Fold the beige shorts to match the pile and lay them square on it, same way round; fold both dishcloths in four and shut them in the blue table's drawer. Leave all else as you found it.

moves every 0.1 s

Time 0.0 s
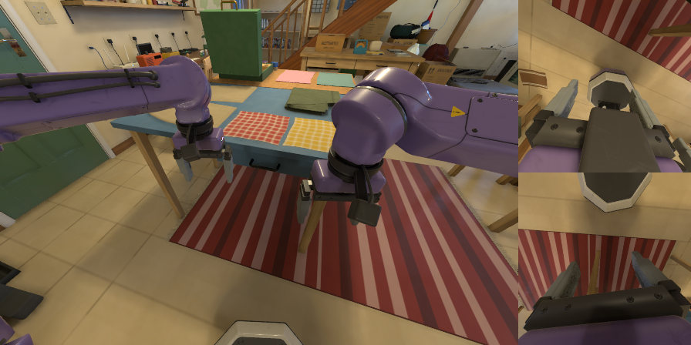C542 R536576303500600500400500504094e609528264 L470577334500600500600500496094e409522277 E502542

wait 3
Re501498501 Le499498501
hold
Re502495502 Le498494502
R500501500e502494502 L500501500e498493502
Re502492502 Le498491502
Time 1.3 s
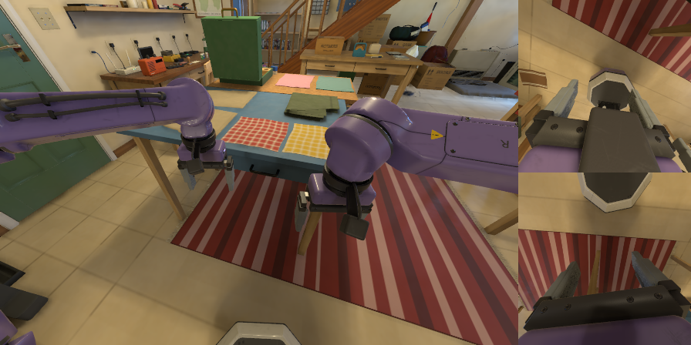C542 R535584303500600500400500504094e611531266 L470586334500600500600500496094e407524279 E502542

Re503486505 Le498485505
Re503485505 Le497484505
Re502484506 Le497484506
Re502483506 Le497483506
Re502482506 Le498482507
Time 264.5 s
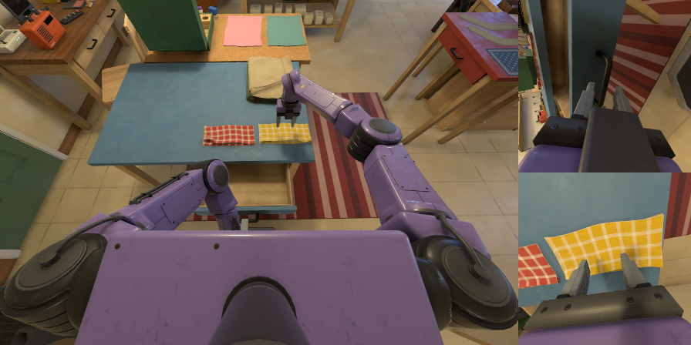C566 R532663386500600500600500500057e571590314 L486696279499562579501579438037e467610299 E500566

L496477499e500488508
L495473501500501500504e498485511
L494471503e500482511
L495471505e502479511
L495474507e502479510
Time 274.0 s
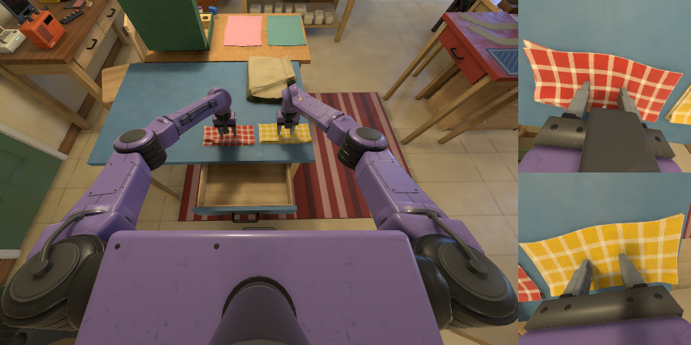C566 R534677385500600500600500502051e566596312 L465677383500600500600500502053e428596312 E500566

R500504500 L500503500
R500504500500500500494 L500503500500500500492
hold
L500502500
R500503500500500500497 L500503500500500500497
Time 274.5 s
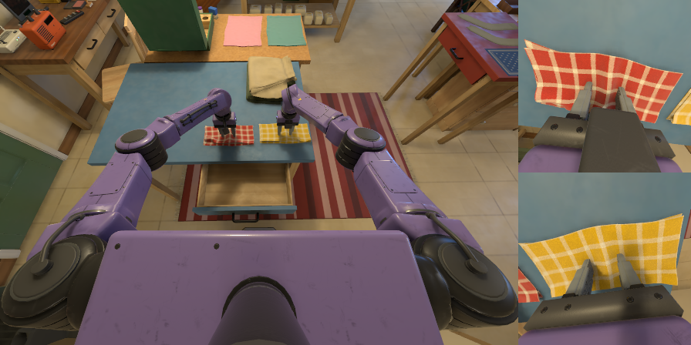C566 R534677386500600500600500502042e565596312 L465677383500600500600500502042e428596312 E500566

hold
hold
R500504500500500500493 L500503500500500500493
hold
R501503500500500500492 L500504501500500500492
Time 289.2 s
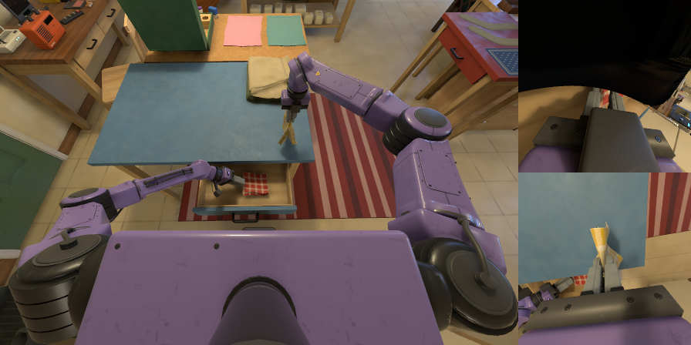C566 R534644376500600500600500502009e587580312 L481699328569572501572431501019e392613279 E500566

L486490499500500509504
L487487499500500511500
L489483499499500513500
L490478499499500514500
L491474499499500514503e493481507
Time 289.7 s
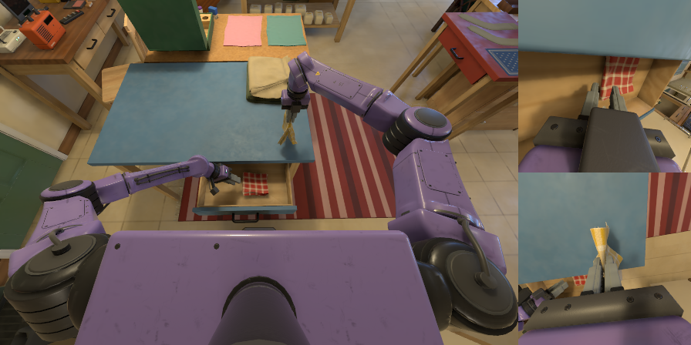C566 R534644376500600500600500502009e587580312 L475693328557582501582443501023e388605282 E500566

L490470499500500514500e493482505
L491467498500500514500
L491464499500500514500
L493464499499500514500
L495474499
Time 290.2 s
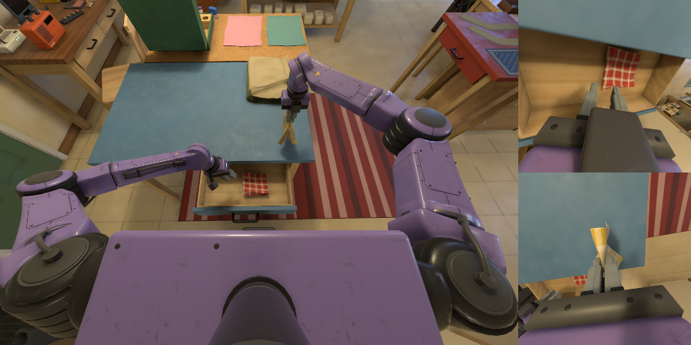C566 R534644376500600500600500502009e587580312 L471679327539592502592461501026e385596285 E500566

L498486500499501505503
hold
hold
L500500500500500500500
hold
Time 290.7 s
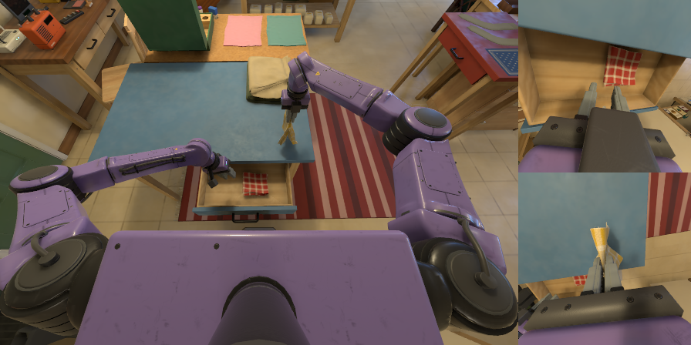C566 R534644376500600500600500502009e587580312 L471675327534594501594466501029e385594286 E500566

hold
hold
R498500497 L496497499
R497499494 L491493498
R494499489 L483487498
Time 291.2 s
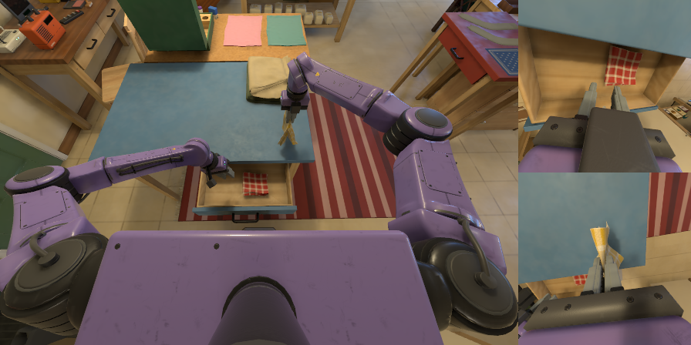C566 R534644375500600500600500502009e587580311 L469674327534594501594466501029e384594285 E500566

R492499485 L478483497e485489483
R490499482 L472480497
R488499480 L469478496
R486499479 L468478497
R484500478 L468479497
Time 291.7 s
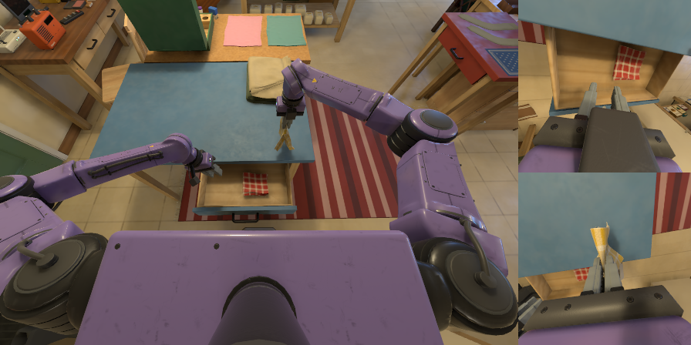C566 R529643368500600500600500502009e590580311 L457665326534594501594466501029e376587276 E500566

R483500478 L468481497
R482500478 L468483497
R481500478 L469485496
R480500477e496506501 L469488496
R478500477 L469492496
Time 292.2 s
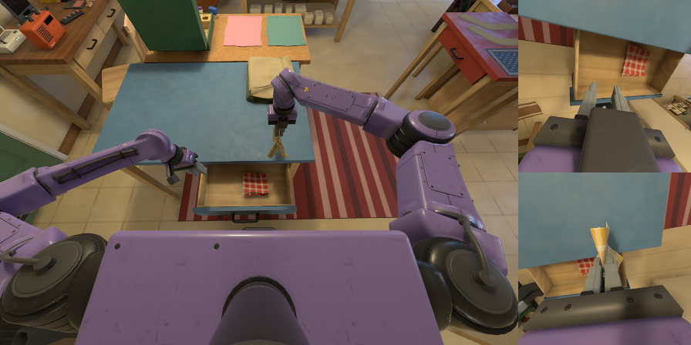C566 R521643358500600500600500502009e590581311 L443659324535594501594465501029e371580266 E500566

R477500477 L469494496
R474500477 L469496496
R472501476 L469497496
R468501474 L469498496
R466501472 L469497496
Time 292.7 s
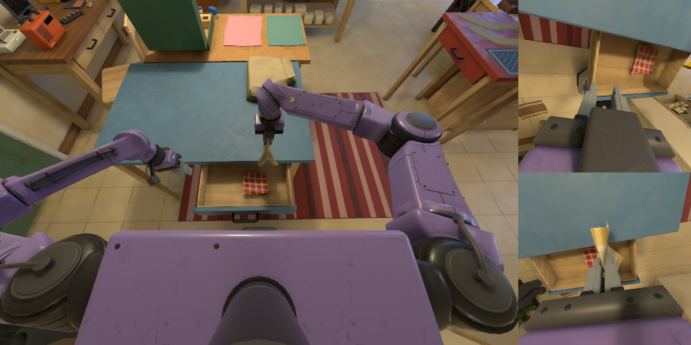C566 R509644348500600500600500502009e585583312 L430657323535594501594465501029e368576257 E500566

R463502471 L469497496
R462503471 L469498496
R461503471 L470498496
R461503472 L470498496
R461503472 L471498496
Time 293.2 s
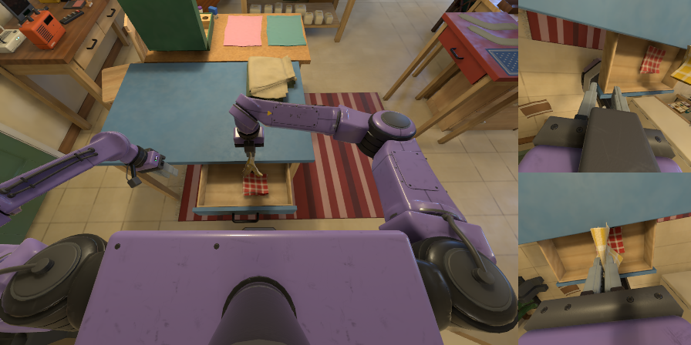C566 R492645336500600500600500502009e575585314 L417656321535594501594465501029e367573250 E500566

R461504473 L471499495
R462504475 L472499495
R463504478 L474499496
R466504480 L475499496
R468505483 L477499497
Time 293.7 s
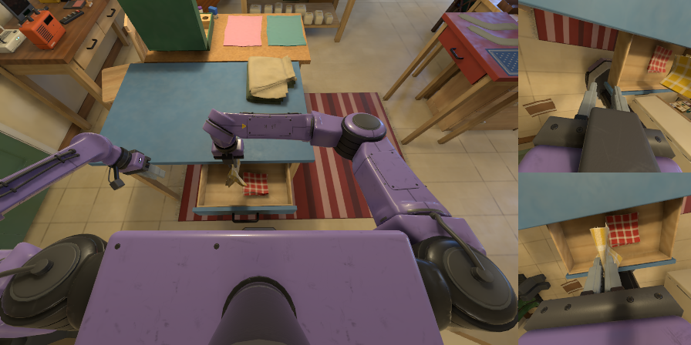C566 R476647326500600500600500502009e561587315 L405655319535594501594465501029e367571244 E500566

R472505486500500501500 L478500497
R474505489500500502500 L480500497500502501500
R477506491 L482500497501503502500
R478508492500500503500 L483499497501505503500
R479510493501500504500 L483499497501506504500e501495497
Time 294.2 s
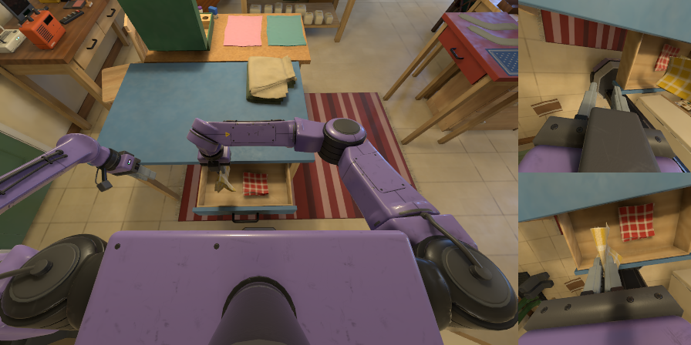C566 R466650321498600499600502502009e551589313 L397655318533595500594467497029e367570242 E500566

R479511494501500504500e487514493 L483500497501506504500
R480513494500500504500 L483500497501506504500
R481515494500500504500 L484501497502506504500
R481517495500500504500 L484499497502506503500
R482518495500500504500 L485500497501506503500
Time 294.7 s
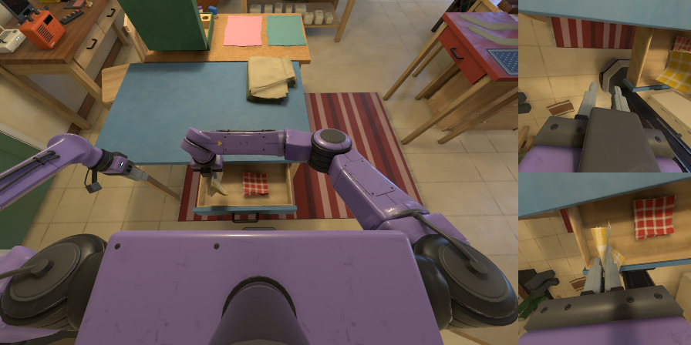C566 R457656319493600500600507502009e545595310 L390655317528596500595473488029e367569240 E500566

R483520496500500504500 L486500497501506503500e501496499
R484521496500500504500 L487500498501506504500
R485522497 L487500498502506504500
R486523497500500504500 L488499498502506504500
R488524499 L489500498502506504500
